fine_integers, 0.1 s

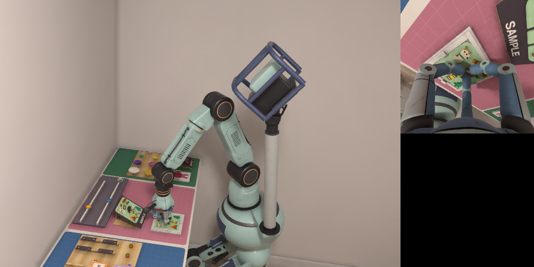R 333 98 29, -7 -7 -99, 17 -98 6, 12, tips 0 -14 132, 13 7 133, -13 6 133. Base. Camera 495 1226 1004, -22 -88 -43, -98 19 11
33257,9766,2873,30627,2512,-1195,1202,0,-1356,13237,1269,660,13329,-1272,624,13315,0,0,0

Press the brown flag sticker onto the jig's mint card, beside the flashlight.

33254,9780,2901,30647,2507,-1176,0,0,-1275,13185,821,613,13123,-935,568,13130,-4,-14,0
